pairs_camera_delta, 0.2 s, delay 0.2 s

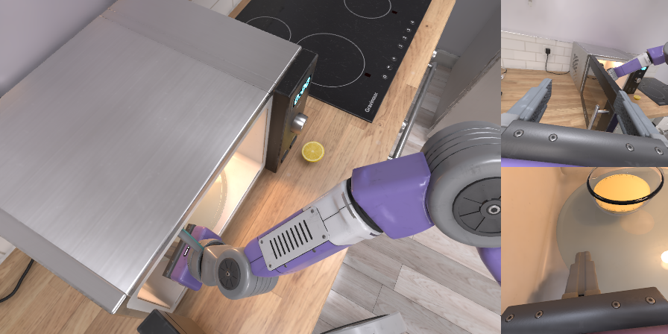R -167 153 612, -73 2 69, 38 -82 43, 0. L 141 487 144, -64 -65 41, 76 -58 28, 94. Camera 647, 1 -46 -89

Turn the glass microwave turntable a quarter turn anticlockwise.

R: position x=+33 y=-12 z=+12 rotation rx=-0.3 ry=+1.2 rz=+2.2 | L: position x=+0 y=+0 z=+0
